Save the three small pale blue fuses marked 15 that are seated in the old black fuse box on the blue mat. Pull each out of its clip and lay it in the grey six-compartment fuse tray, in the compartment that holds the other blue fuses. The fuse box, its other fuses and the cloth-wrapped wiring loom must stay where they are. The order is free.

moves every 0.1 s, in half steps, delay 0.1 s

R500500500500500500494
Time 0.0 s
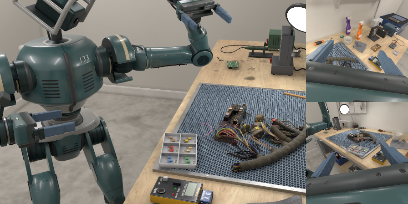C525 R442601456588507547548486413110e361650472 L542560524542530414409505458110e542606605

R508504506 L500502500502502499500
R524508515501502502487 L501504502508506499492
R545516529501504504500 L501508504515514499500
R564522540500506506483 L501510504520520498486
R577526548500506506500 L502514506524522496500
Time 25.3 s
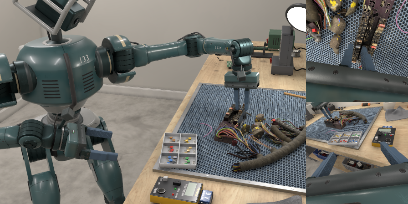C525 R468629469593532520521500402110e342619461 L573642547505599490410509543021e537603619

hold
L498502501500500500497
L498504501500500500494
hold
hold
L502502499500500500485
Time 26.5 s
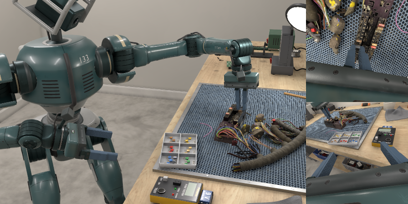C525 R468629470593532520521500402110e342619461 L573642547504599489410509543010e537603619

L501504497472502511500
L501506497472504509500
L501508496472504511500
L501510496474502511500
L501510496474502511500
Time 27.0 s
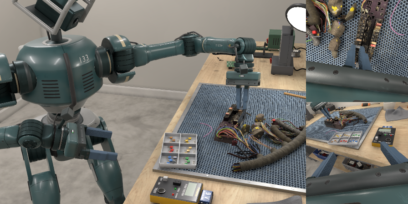C525 R468629470593531520521500402110e342619461 L573642547493595468410508544010e534604625

L501510496480502509500
L500510494489502504500
L500506494499500498500
L500502494507500496500
L501496496511500494500
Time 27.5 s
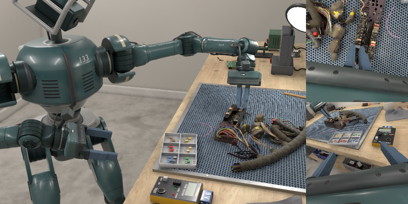C525 R468629470593531520521500402110e342619461 L573641548488589457410508543010e532604628

L499490496515498493500
L499484498516498492500
L499480498518498490500
L500484500516498492500
L500492500
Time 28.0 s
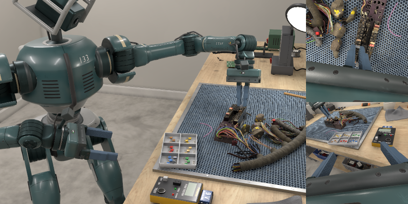C525 R468629469593532520521500402110e342619461 L573638547494595469410509543010e534603625

hold
hold
hold
L488484489502500499500
L475472475502498499500
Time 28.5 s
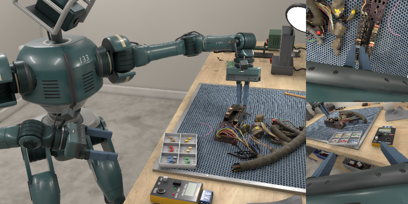C525 R468629469593532520521500402110e342619461 L573637547496596473410508543010e535603623

L455478454507494496500
L439492438511488494500
L430500428513486494500
L427502427513484494500
L425504426513484496500e520480428
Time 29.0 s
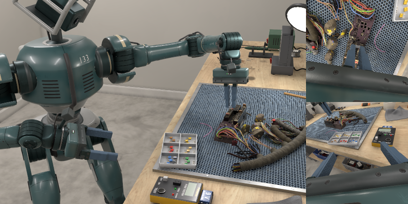C525 R468629469593532520521500402110e342619461 L558633532502598481407509536010e539602615

L425504426513484496500e519474418
L427502427513484494500
L427504427515484493500
L427504425513484494500
L425504426513484494500
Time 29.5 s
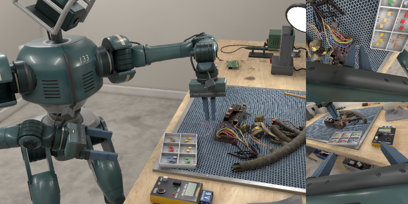C525 R468629469593532520521500402110e342619461 L539634513510599495403511523010e544596592

L425506428513484494500
L426508430513484496500
L431516432509488497500e471486400
L436522435506494498500
L442528439
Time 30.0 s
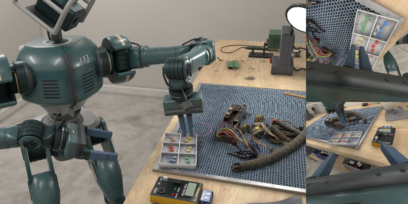C525 R468629469593532520521500402110e342619461 L519637494515599507402514512010e539592562

L446536444
L462542462
L479542480
L491536492
L499528496
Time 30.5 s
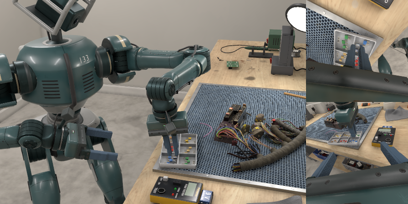C525 R468629469593532520521500402110e342619461 L509647484515599508402514512010e533595548

L500518500
L500510500
L500506500
hold
hold
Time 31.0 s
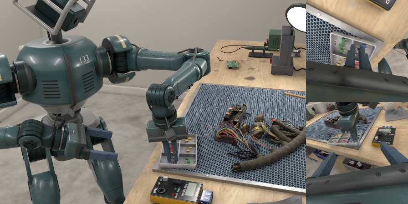C525 R468629469593532520521500402110e342619461 L509651484515599508402514512010e533597548

hold
L500500500500500500510
L500500500500500500507
hold
hold
L500488500500500500509
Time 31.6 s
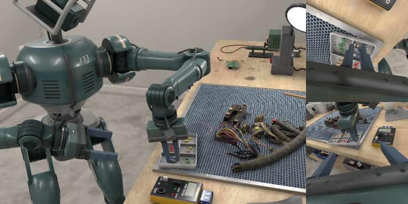C525 R468629469593532520521500402110e342619461 L509651484515599508402514512017e533597548

L500470500
L501454502500500500524
L499446504
L498442507500500500535
L496440508e496456508
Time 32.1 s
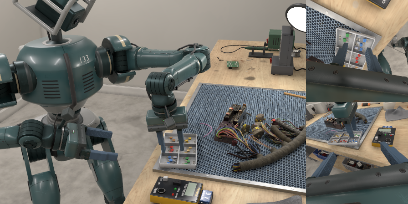C525 R468629469593532520521500402110e342619461 L509641484515599507402514512048e533594548

L495442510500500500540e495448510
L495442510500500500533e491444511
L497448509500500500539e491454511
L498456507e492462509
L497472505e494474506
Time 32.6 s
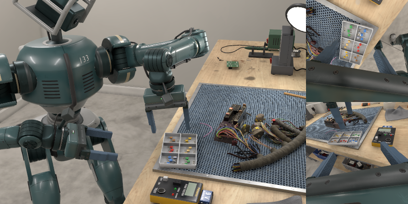C525 R468629469593532520521500402110e342619461 L508626487515599507402514512093e531581551

L499488503
hold
hold
L500500500
hold
